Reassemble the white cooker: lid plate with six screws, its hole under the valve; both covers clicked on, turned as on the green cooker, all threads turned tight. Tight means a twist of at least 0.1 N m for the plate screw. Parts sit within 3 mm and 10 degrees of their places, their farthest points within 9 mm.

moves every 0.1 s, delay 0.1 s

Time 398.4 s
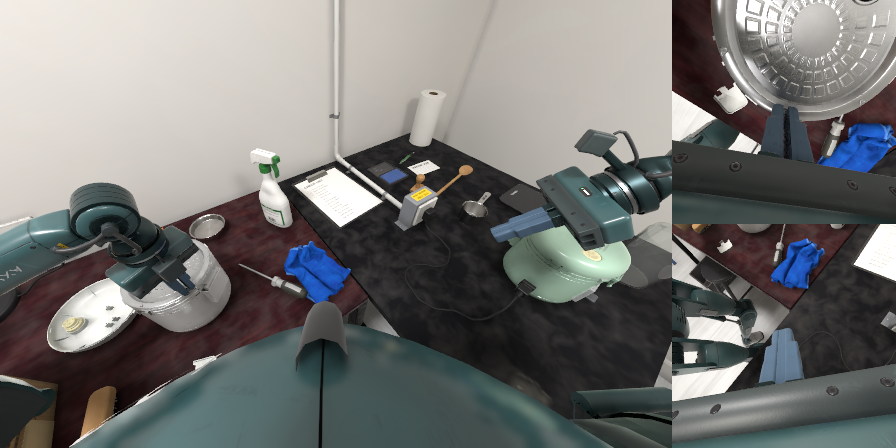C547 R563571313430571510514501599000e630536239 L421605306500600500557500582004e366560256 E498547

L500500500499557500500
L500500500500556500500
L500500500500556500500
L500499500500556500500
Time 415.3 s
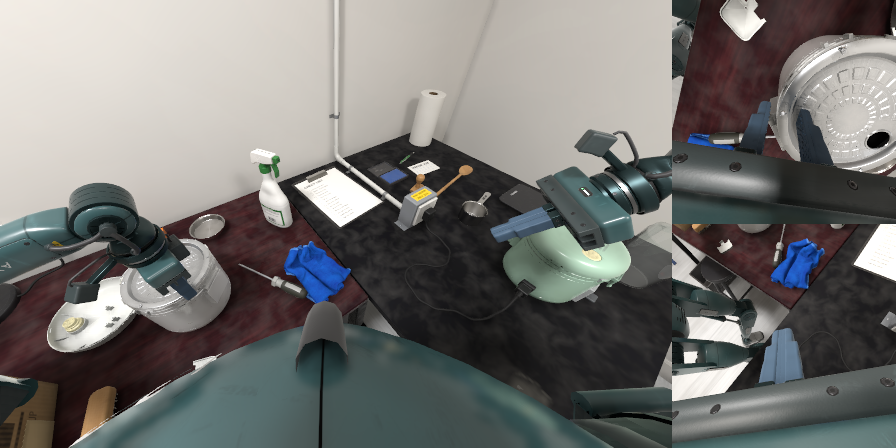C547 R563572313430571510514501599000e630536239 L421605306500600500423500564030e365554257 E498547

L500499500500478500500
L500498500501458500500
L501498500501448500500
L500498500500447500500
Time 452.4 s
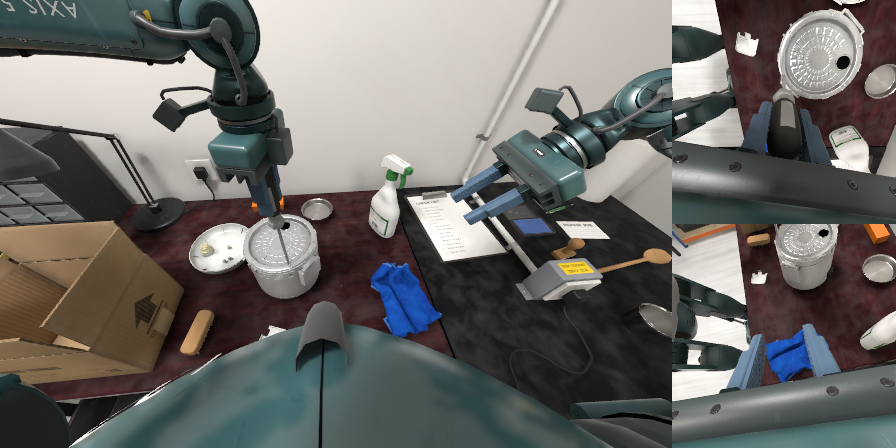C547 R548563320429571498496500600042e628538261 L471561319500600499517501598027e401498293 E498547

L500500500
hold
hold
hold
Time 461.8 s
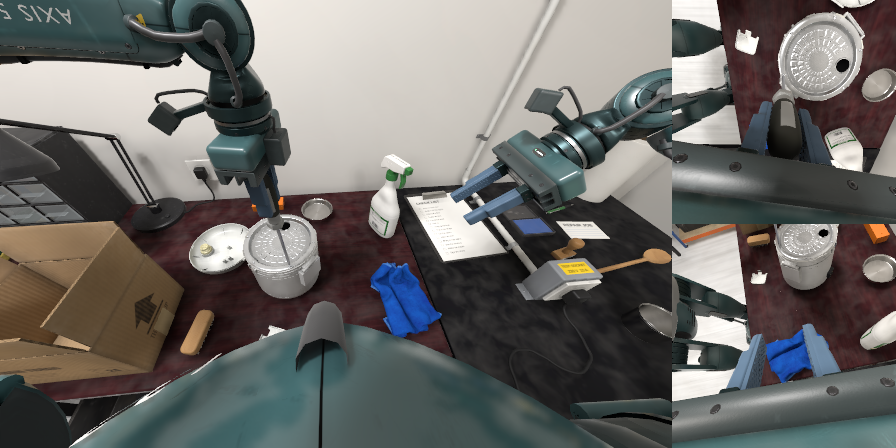C547 R548563320429571498496500600042e628538261 L470560319501600499513500599027e400500293 E498547

L499499501
hold
L499500500
hold
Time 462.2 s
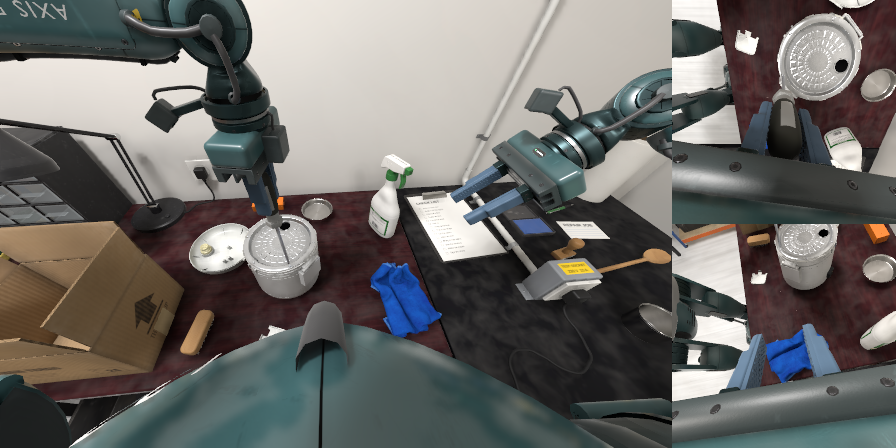C547 R548563320429571498496500600042e628538261 L470560319501600500513500599027e399500293 E498547

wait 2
L500501500
L500502500
L500503500
L500504500
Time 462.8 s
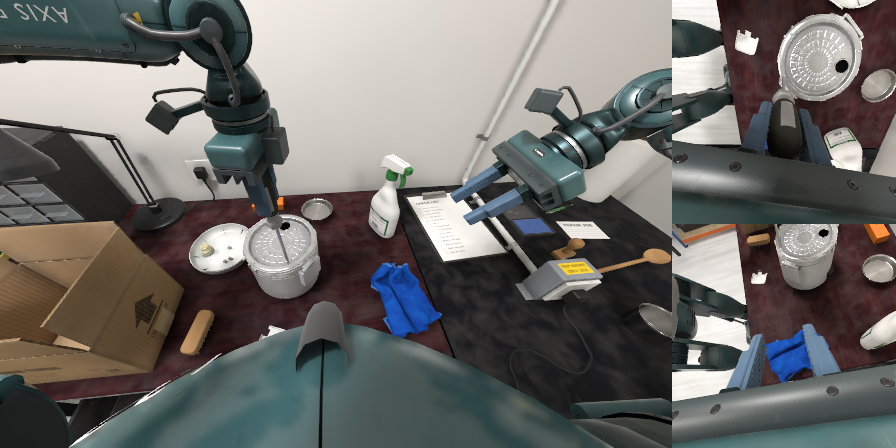C547 R548563320429571498496500600042e628538261 L470561319501600500513500599027e399500293 E498547

L500504500
L500503500
L500500500
hold
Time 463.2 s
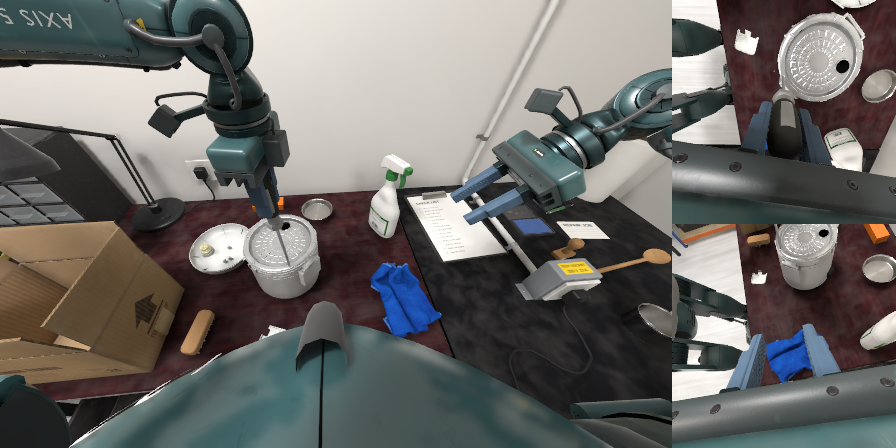C547 R548563320429571498496500600042e628538261 L470561319501600500512500599027e399500293 E498547

hold
hold
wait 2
L500501501500507501500
L500504501500520501500
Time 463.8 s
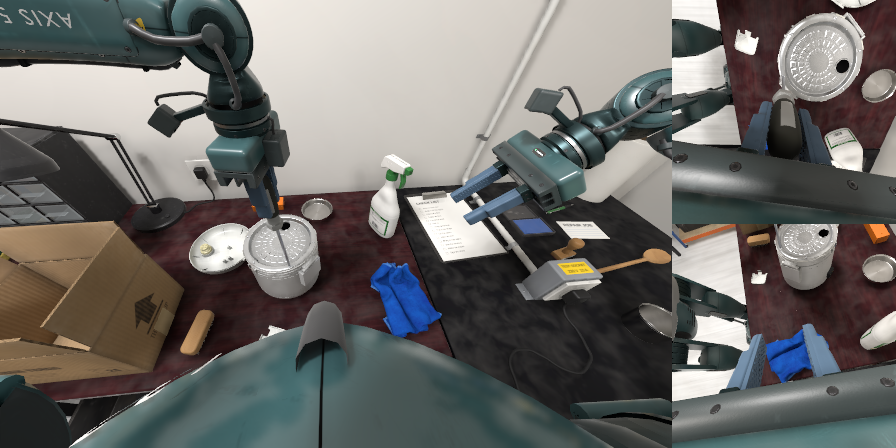C547 R548563320429571498496500600042e628538261 L470561319501600499514500599027e399500293 E498547

L500505502501529501500
L500506502501533500500
L500507502500528500500
L500507502500520500500
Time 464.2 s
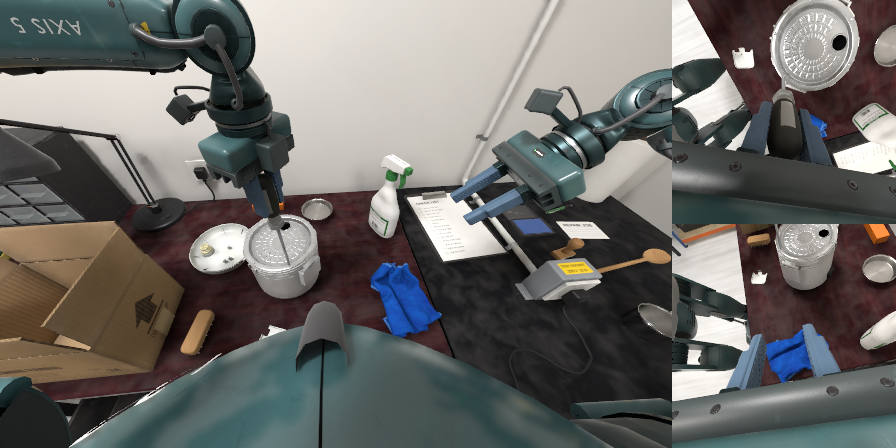C547 R548563320429571498496500600042e627538261 L470561320501600500553500585027e399503295 E498547

L500507501501514500500
L500507501501511500500
L500507502500511500500
L500507502500511500500
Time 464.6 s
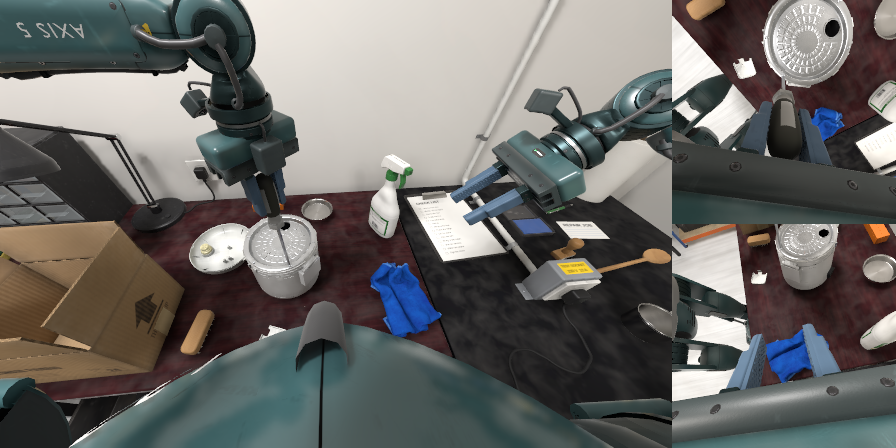C547 R548563320429571498496500600042e627538261 L470561320501600500569500572027e399505296 E498547

L501506501501516501500
L501507501501524501500
L501507502501531500500
L501507502500533500500
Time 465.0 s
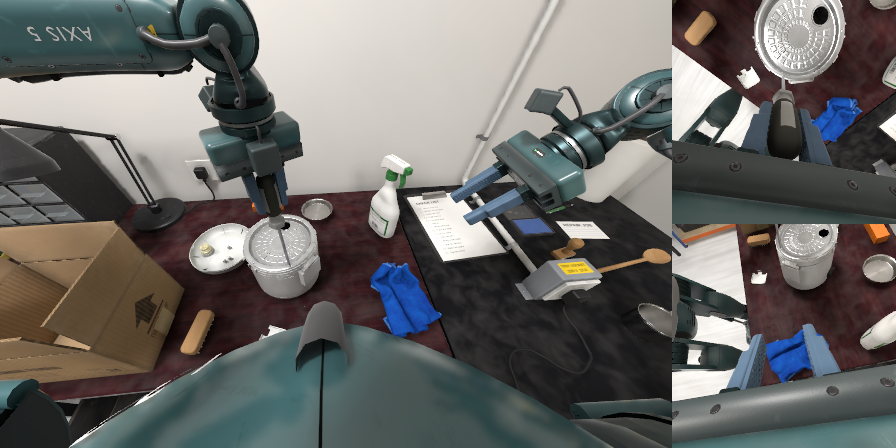C547 R548563320429571498496500600042e627538261 L471561320500600499587500549027e399506297 E498547

L501506502500533500500
L502506501501533500500
L501507501501528500500
L501507501501520500500
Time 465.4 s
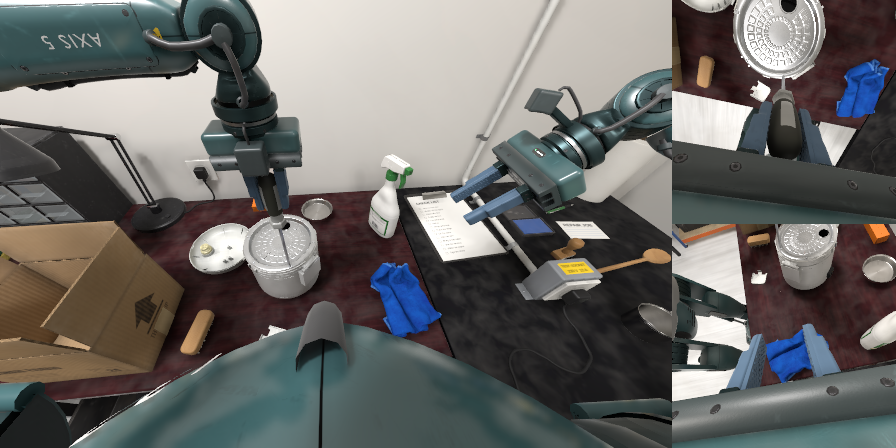C547 R548563320429571498496500600042e627538261 L471561321500600499600500503027e399509299 E498547

L501507501500513500500
L500500501500499500500
hold
hold
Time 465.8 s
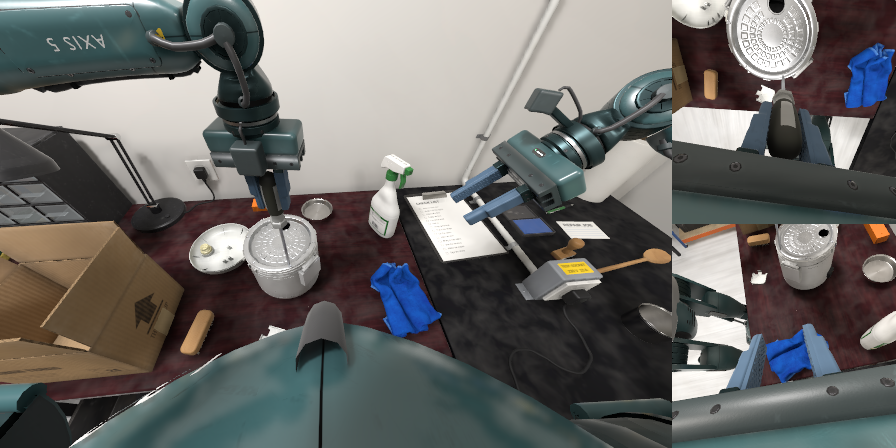C547 R548563320429571498496500600042e627538260 L471561321500600499600500494027e400510299 E498547

hold
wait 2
L500503500
L500506500
L500508500
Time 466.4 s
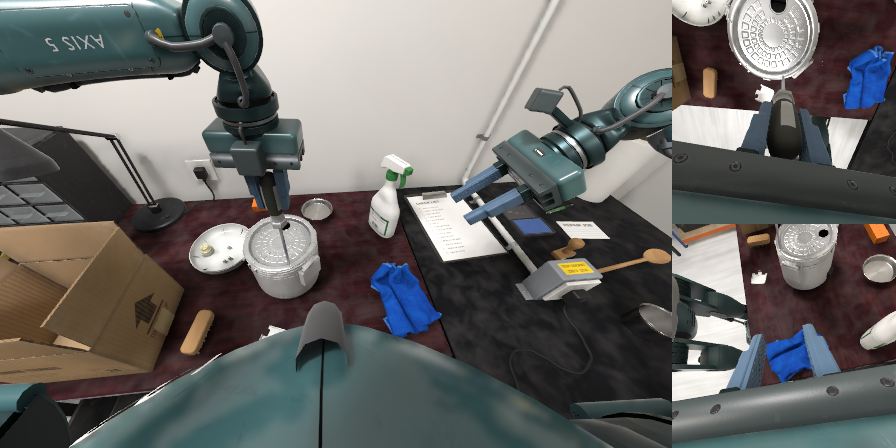C547 R548563320429571498496500600042e628538261 L471561321500600499600500495027e400510299 E498547

L500509501
hold
L499508500
L499507500
hold
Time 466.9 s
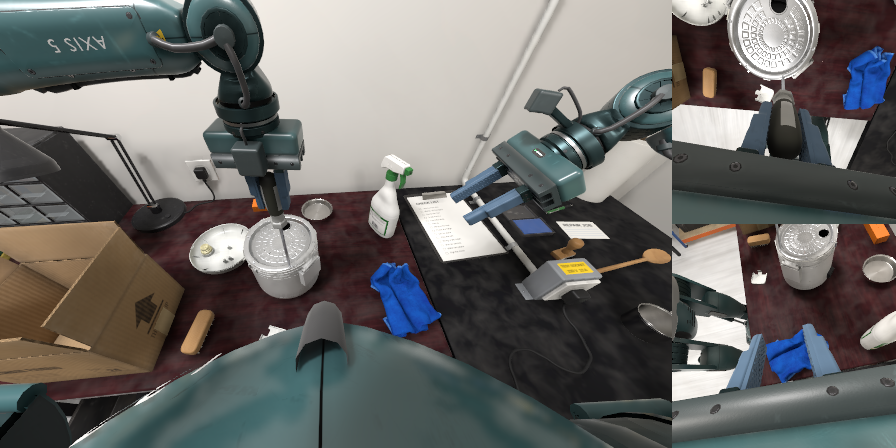C547 R548563320429571498496500600042e627538261 L471561321500600500600500495027e400510299 E498547

hold
L500502501
L500503500
L500504498
L500504496
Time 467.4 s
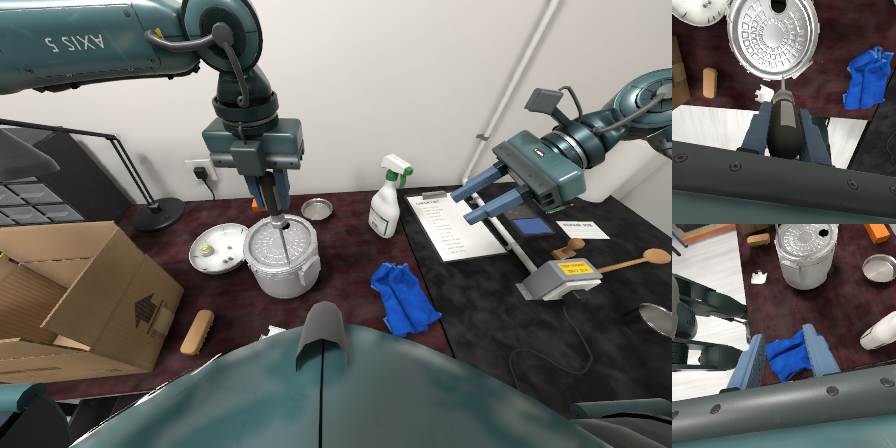C547 R548563320429571498496500600042e628538261 L471561321500600499600500495027e400510299 E498547

L500504495
L499504495
hold
L500503497
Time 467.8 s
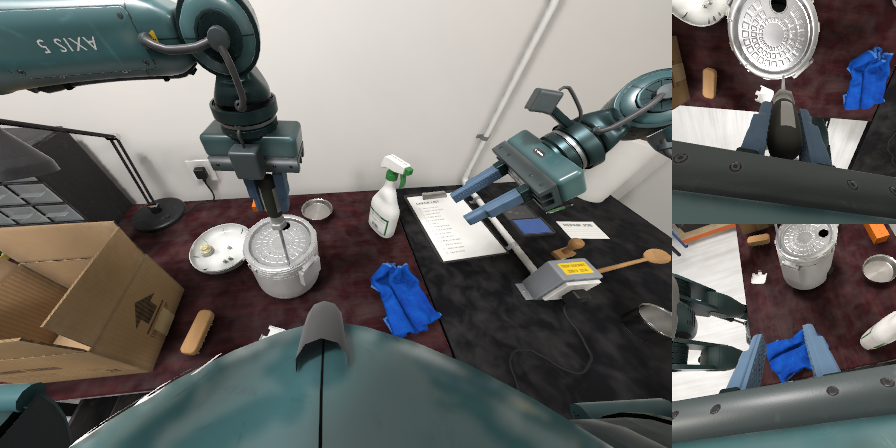C547 R548563320429571498496500600042e627538261 L471561319500600501600500495027e399510299 E498547

L500500498
L500497498498497500500
L500496499499478500500
L500497499499458500500
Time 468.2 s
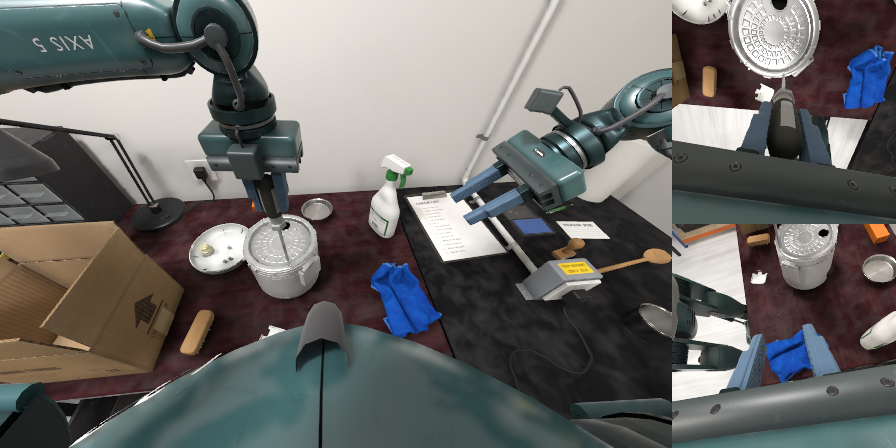C547 R548563320429571498496500600042e628538260 L471561319500600500600500497027e399510298 E498547

L500499500500449500500
L500499501500447500500e502486494
L500499500500446500500
L500498500500446500500
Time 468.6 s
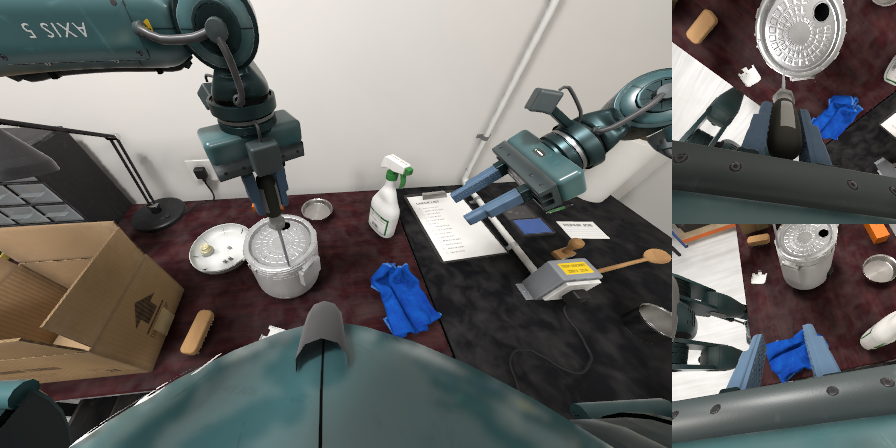C547 R548563320429571498496500600042e628538261 L471560319500600499578501562027e400505296 E498547

L500498500500447500500
L502498502501450500500
L509498511500468500500
L516498521500487500500
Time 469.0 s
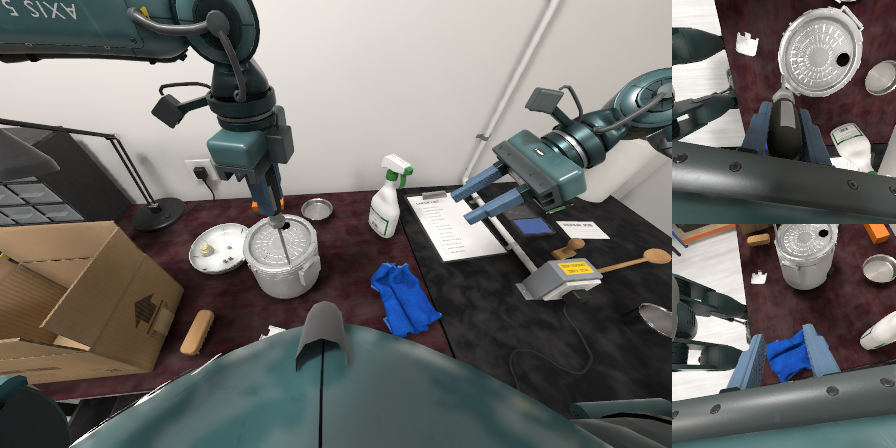C547 R548563320429571498496500600042e628538261 L471559319500600500511500599027e401500294 E498547

L519498525501496500500
L519498526501498500500
L519497525
L518497524501498500500
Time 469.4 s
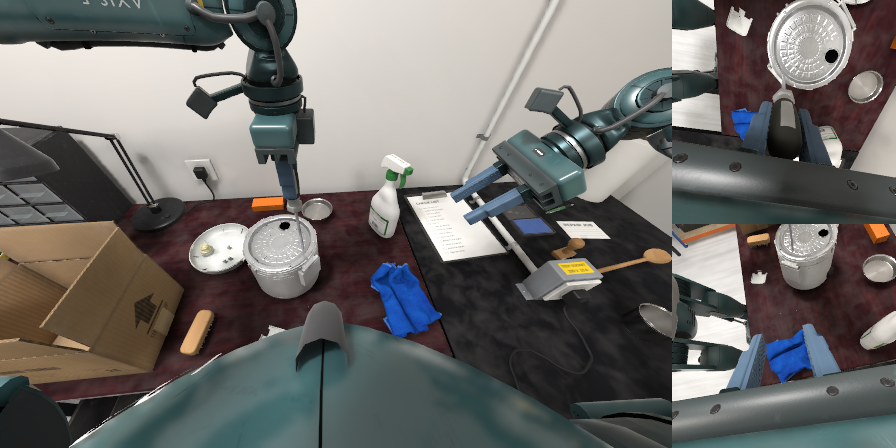C547 R548563320429571498496500600042e627538261 L479558329500600500498500600027e410499299 E498547

L511498515
L504499505
hold
hold
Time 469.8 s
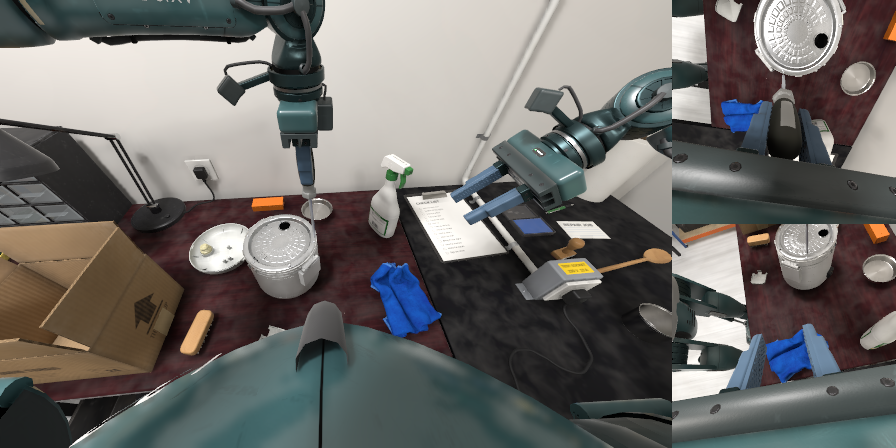C547 R548563320429571498496500600042e627538261 L484558335500600500496500600027e417500302 E498547

L497504499
L495507498
L496505498
L498502499
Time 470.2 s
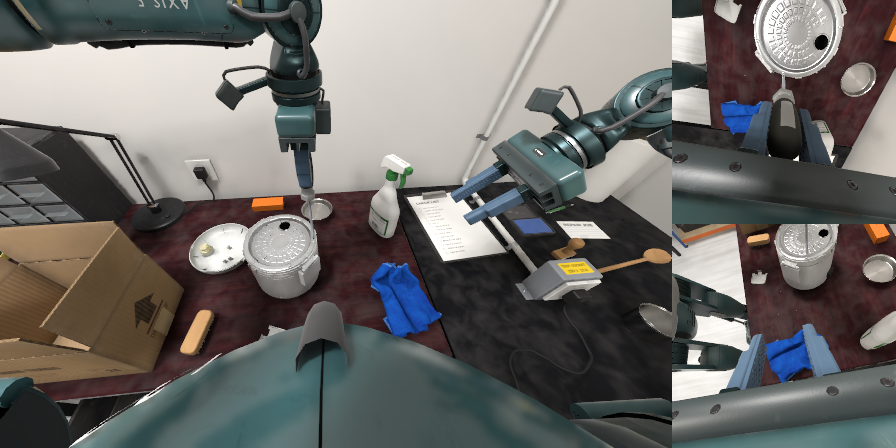C547 R548563320429571498496500600042e627538261 L483559335500600501496499600027e416501302 E498547

hold
L500500500
hold
L500501500
L501503500
L501505500
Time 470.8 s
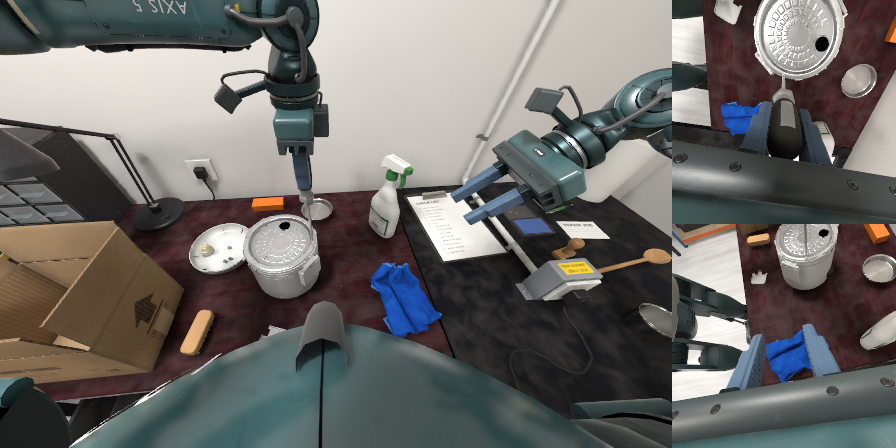C547 R548563320429571498496500600042e628538261 L483560335500600500496500600027e415501302 E498547

L500505500
L500504500
L500500500
hold
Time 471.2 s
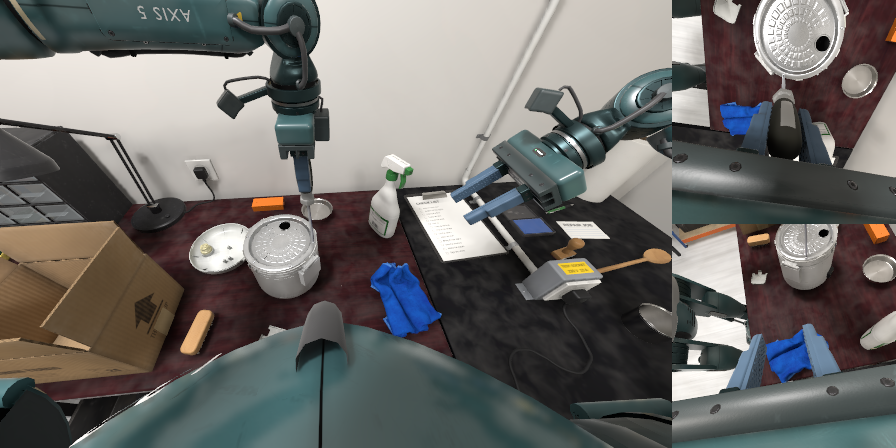C547 R548563320429571498496500600042e628538261 L483561335500600501496499600027e416501302 E498547

hold
hold
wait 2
L500500500500502500500
L500503501499514500500
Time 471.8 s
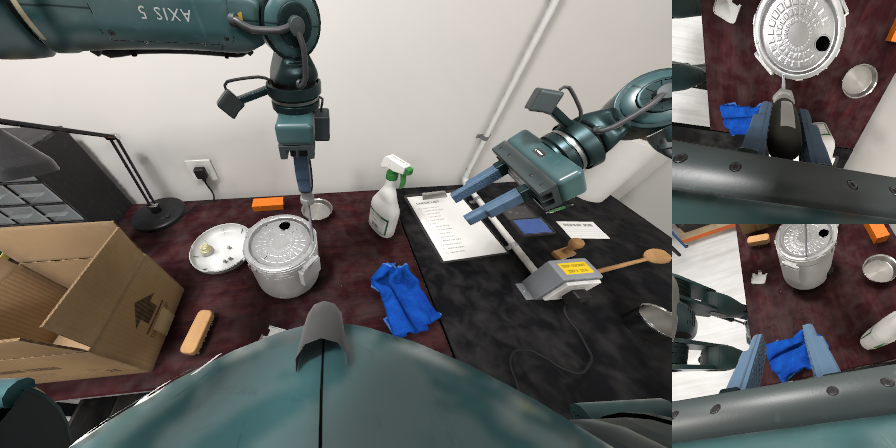C547 R548563320429571498496500600042e628538261 L483561335500600501496499600027e416501302 E498547

L500505501499526500500
L500506501500531500500
L500507501500531500500
L500507501500524500500
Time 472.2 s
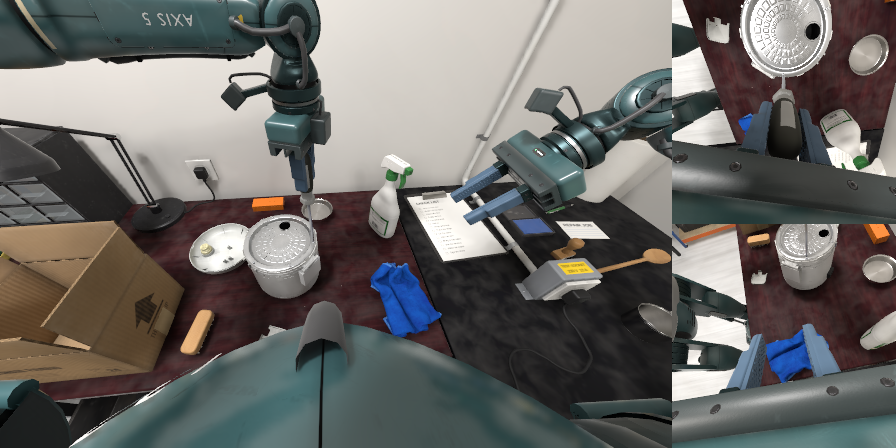C547 R548563320429571498496500600042e628538261 L483561335500600500533500595027e415504304 E498547

L500508501499516500500
L500508501500512500500
L500507501500511500500
L500507501500512500500
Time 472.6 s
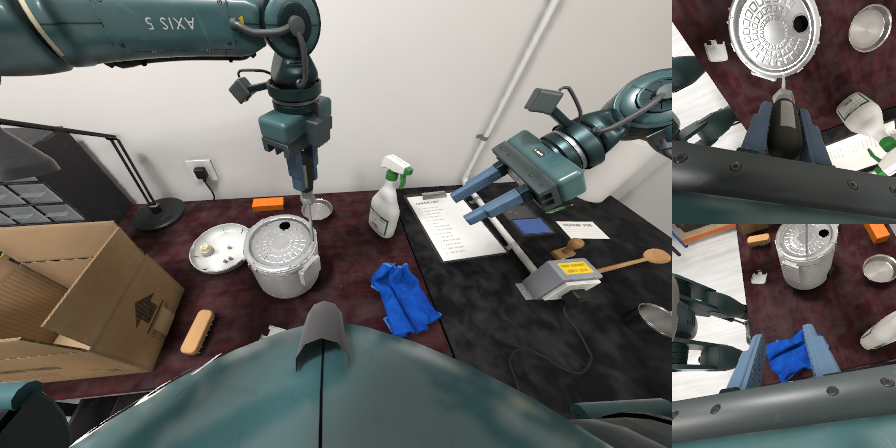C547 R548563320429571498496500600042e628538261 L483561336500600500554500584027e415505304 E498547

L500508501500513500500
L500507501500520500500
L500507501500528500500
L501507501500532500500
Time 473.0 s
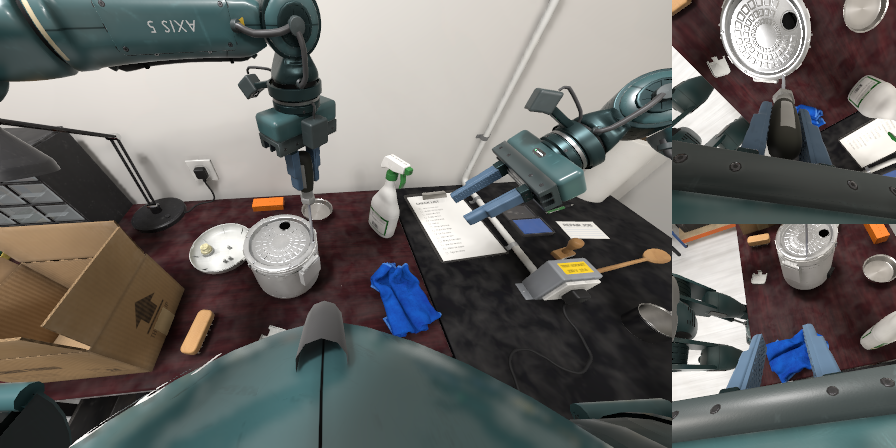C547 R548563320429571498496500600042e627538261 L483561336500600500574500568027e415507305 E498547

L501507501500533500500
L501507501500533500500
L501507502500533500500
L501507502500534500500
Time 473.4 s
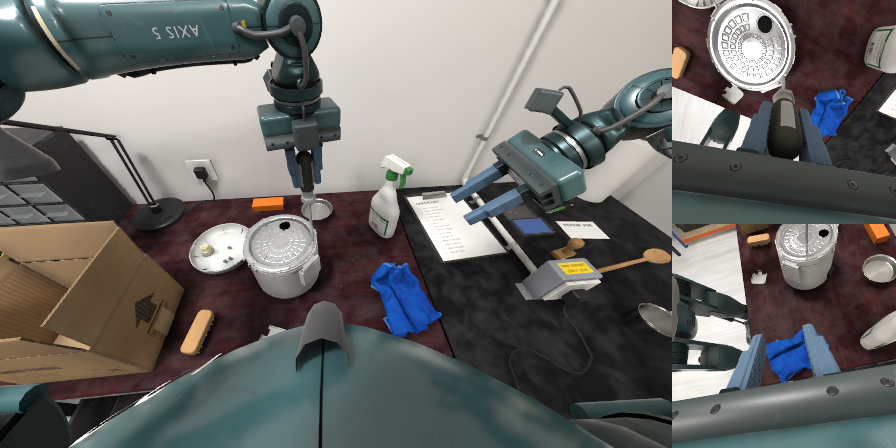C547 R548563320429571498496500600042e627538261 L483561336500600500597500526027e415509306 E498547

L501508501500532500500
L500500501500500500500
hold
hold
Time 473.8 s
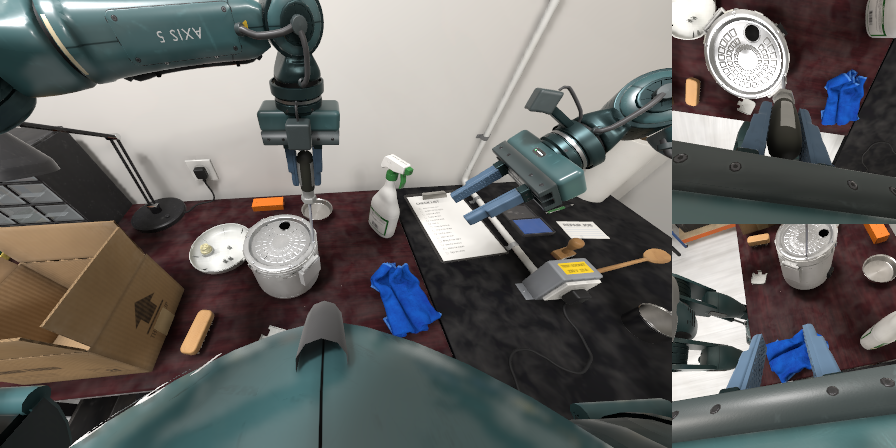C547 R548563320429571498496500600042e628538261 L484561336500600500600500507027e415511306 E498547

hold
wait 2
L500503500
L500505500
L500507500
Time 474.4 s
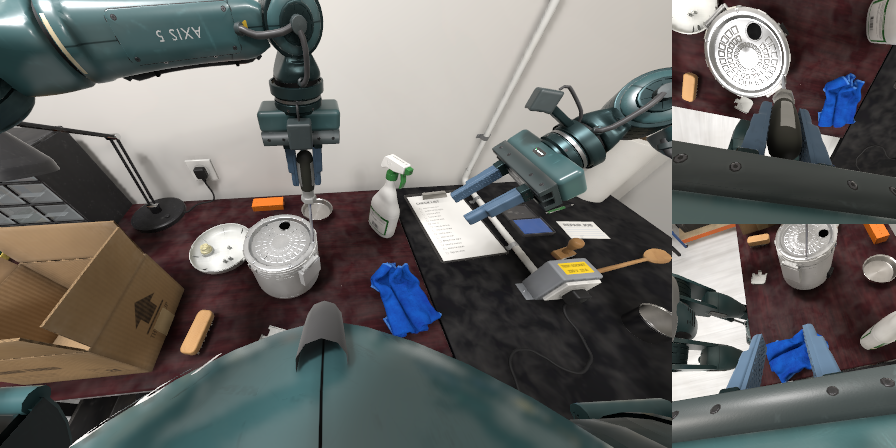C547 R548563320429571498496500600042e628538261 L484561336500600500600500508027e415511307 E498547

L500509501
hold
L500508501
hold
L500507501
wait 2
L500499501
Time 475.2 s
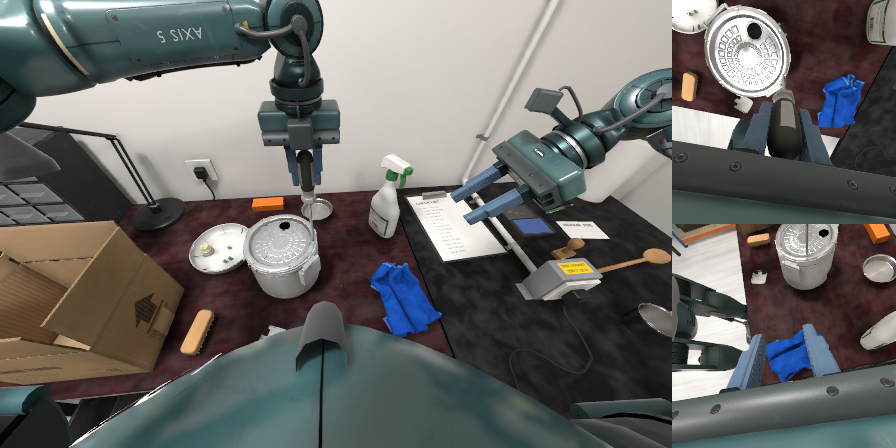C547 R548563320429571498496500600042e628538261 L484561336500600500600500508027e415511307 E498547

L500497500500497500500
L500497500500478500500
L500498499501458500500
L500498500501449500500
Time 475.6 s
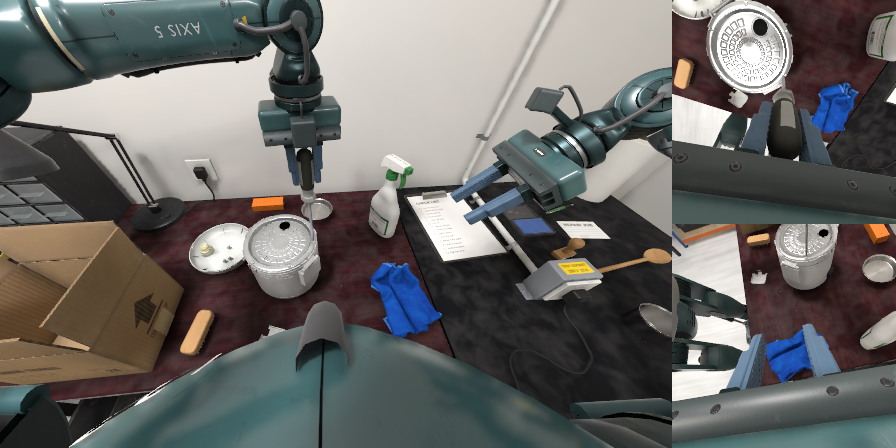C547 R548563320429571498496500600042e628538261 L484560336500600499595501530027e415510306 E498547

L500499500500448500500
L500498500500447499500
L500499500500447499500e502487495
L500499500501447500500
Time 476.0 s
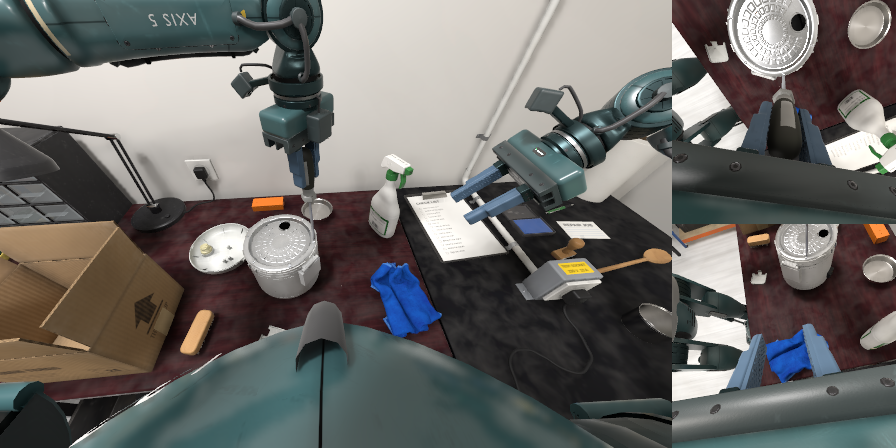C547 R548563320429571498496500600042e627538261 L484560336500600499546500589027e416506305 E498547

L499498502501450500500
L495498511500466500500
L490498522500482500500
L488498527500490500500
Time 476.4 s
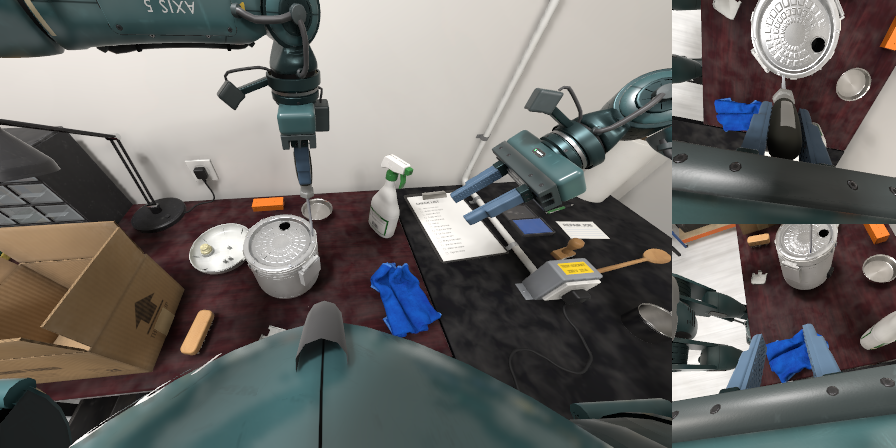C547 R548563320429571498496500600042e627538261 L482559339500600500487500599027e417502303 E498547

L487497528500491500500
L488497527500491500500
L489498525501492500500
L493499515501495500500
